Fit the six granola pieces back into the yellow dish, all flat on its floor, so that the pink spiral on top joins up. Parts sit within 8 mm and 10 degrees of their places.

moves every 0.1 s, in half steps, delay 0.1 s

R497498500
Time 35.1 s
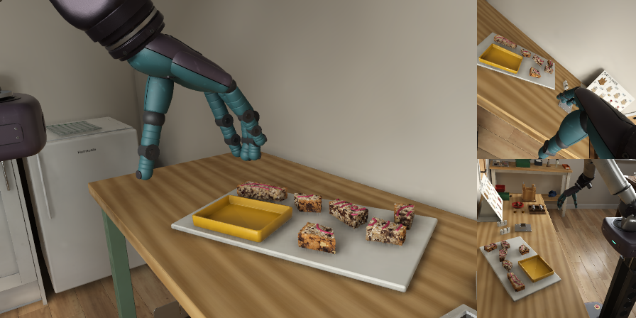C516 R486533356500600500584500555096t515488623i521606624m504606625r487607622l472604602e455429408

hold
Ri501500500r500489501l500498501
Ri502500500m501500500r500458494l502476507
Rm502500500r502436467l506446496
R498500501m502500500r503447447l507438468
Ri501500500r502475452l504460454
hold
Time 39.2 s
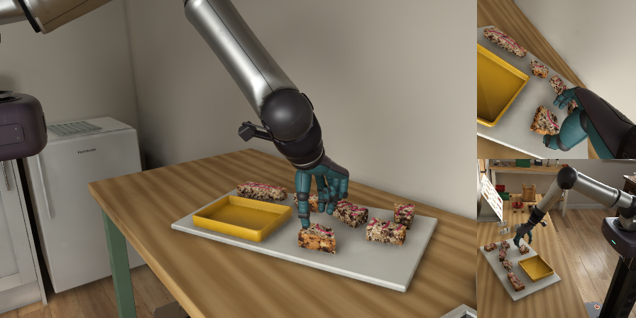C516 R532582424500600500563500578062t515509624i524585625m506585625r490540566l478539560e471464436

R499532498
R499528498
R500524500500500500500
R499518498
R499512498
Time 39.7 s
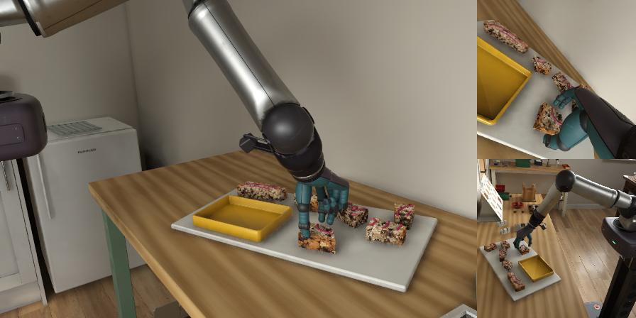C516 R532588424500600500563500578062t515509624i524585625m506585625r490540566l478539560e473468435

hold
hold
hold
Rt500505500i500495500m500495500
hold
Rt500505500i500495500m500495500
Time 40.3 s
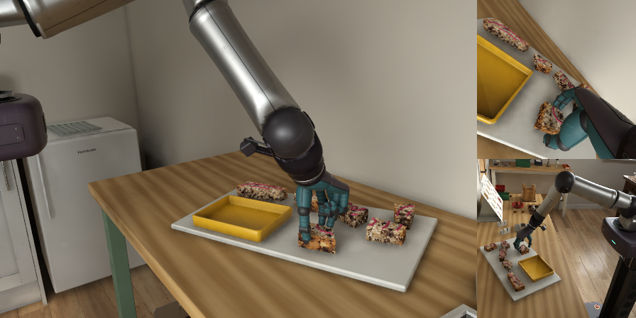C516 R532589424500600500563500578058t515510624i523583625m506583625r490540566l478539560e474470435

Rt500504500i500495500m500495500
Rt500504500i500495500m500495500
Rt500504500i500495500m500495500
Rt500501500i500499500m500499500
Rt500505499i500499499m500498499r500501499l501500499
Rt501509499i500497500m500497499r500500497l501500497
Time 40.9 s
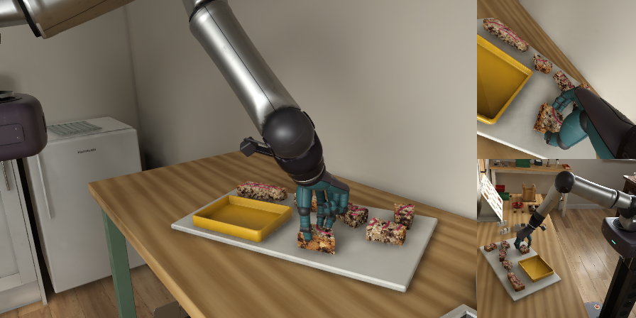C516 R532589424500600500563500578048t515514625i524577626m506577626r490540566l478539560e474470435

R498490501
R498478501t500509499i500495500m500495499r500500497
R497456502r500500497l501501497
R494440502500504500500t500509499i499494499m500494499
R487444509500514500500m500495499r500500497
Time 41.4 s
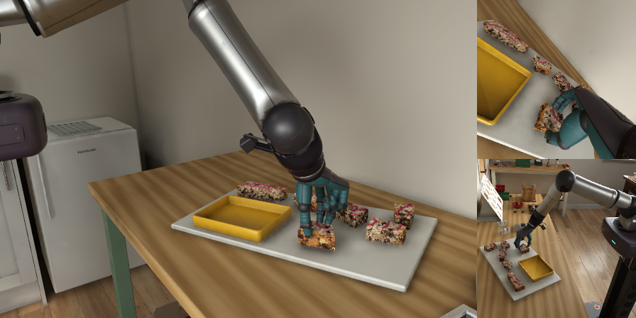C516 R532586424500600500563500578046t515516624i524577626m506577625r490540562l479539556e473467435

R476458522500526500500r500501497l500500498
R461478539500542500500
R447488554500556500500i500496499r500501497l500500498e447456564
R436496562500566500500e436460579
R431498565500572500500e424468590
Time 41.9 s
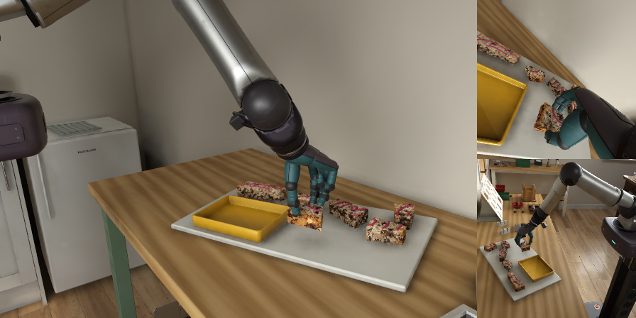C516 R527579429500600500577500564045t515516624i523576625m506576625r490541558l479540553e466457442

R429500566498574501500i500496500r500501499l500501499e412476598
R428500565500576503500e401488606
R428498565500576500500e389496609
R428498565500576500500r499501499l500501499e379506609
R429498566500576500500
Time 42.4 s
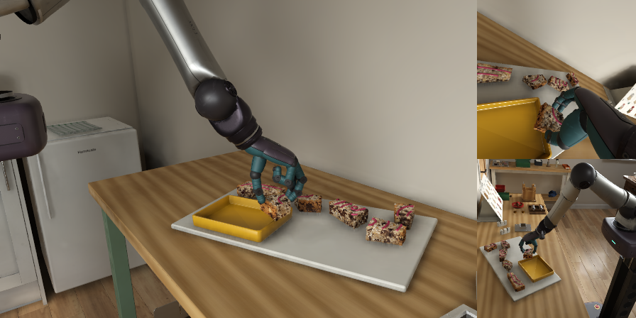C516 R513578443500600500599500517045t515516624i524576625m506576625r490542557l478541551e448452462

R429498566500576500500
R430500568500576500500
R432500567500576500500
R434500566500574500500
R439498562500568500500
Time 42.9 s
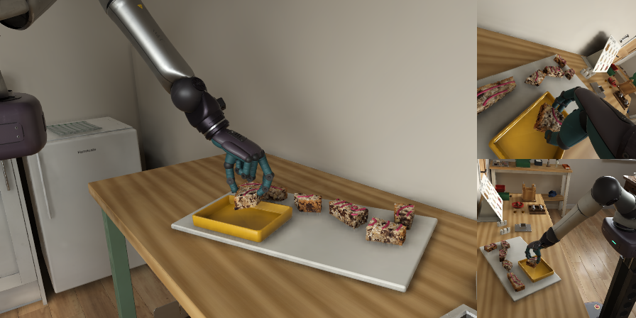C516 R499578457500600500593500464045t515516624i524576625m506576625r490542556l478542551e422457480

R449500550500556500500
R464504535498540501500
R478512518498524501500
R490516507
R496514501
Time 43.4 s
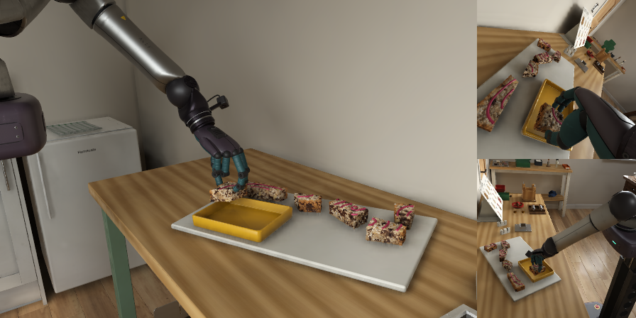C516 R490580467500600500573500432045t515516624i524576625m506576625r490542556l478542551e406464487

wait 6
R500498497
hold
hold
R503500498
R507502495500502500500
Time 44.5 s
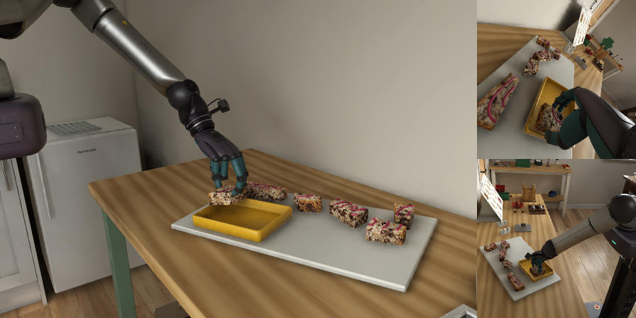C516 R490581467500600499573500431045t515516624i524576625m506576625r490542556l478542551e407465487

R508506497
R505508497t502509499r500501500
R503510498
R499512498
R498512501
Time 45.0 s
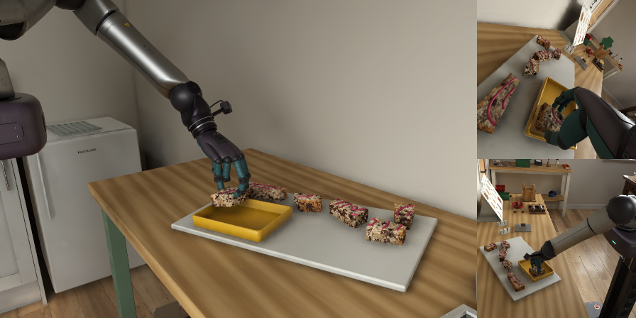C516 R491582467500600499572500431045t516516624i524576625m506576625r490543556l478542551e408467488

R498512504
R499512506
R498512504t499509499
R498514501
R499512498
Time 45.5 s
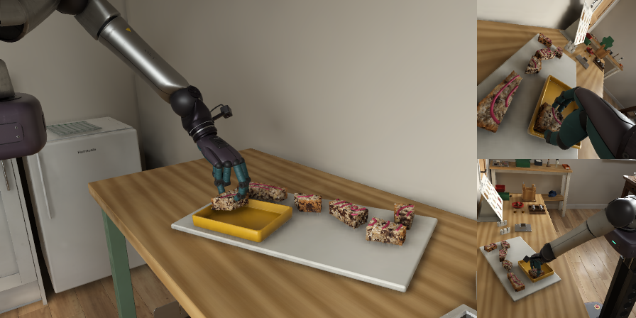C516 R491585468500600499572500431045t516516624i524576625m506576625r490543556l478542551e408469488

hold
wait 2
Rt501508499m500497499
Rt500503500i500498500m500499500
Rt500499500i500501500m500501500
Rt500497500i500503500m500503500
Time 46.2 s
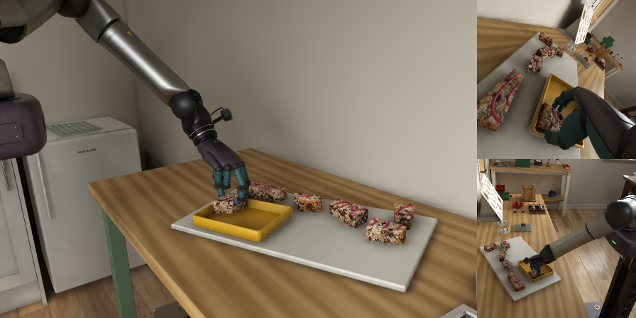C516 R490587469500600499572500431046t515516624i524576626m506576625r490543556l478542551e408471489

Rt500495500i500505500m500505500
hold
Rt500498500i500503500m500503500r500499502l500499501
Rr500498506l501498505
Rt500501500r500499504l500498504
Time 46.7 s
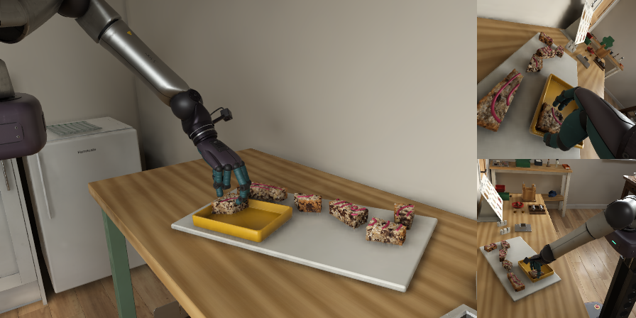C516 R491587469500600499572500431056t515511624i524581626m506581625r490543556l478542551e408471489

R498492497r500499503l501498504
R498482497r500498504l501499505
R499466496
R500454497
R505458497500494500500r500500502
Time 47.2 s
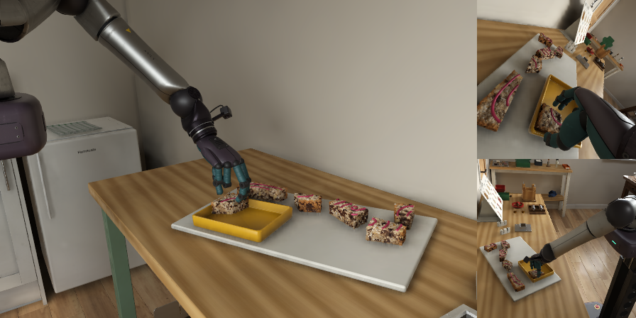C516 R490585469500600499572500431055t515511624i524582626m506582625r490540564l479539558e408469488

R510470498500486500500
R522484497500470500500r500501501
R535494495500456500500r500501501
R545498495502442499500
R554498497502434499500
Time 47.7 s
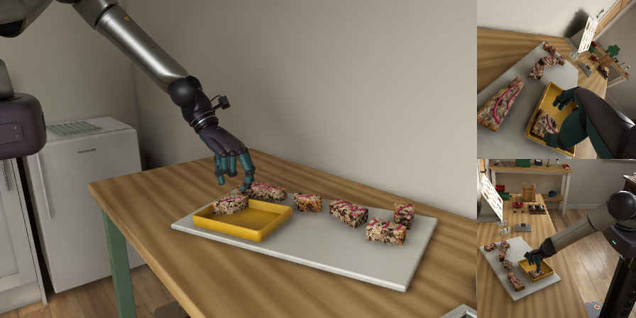C516 R493579468500600499581500441055t515511624i524582626m506582625r490540566l479539559e409463486

R555498496502430499500
R558498496502428499500
R558498496502428499500
R558498496502428499500
R558496496502428499500e612470422
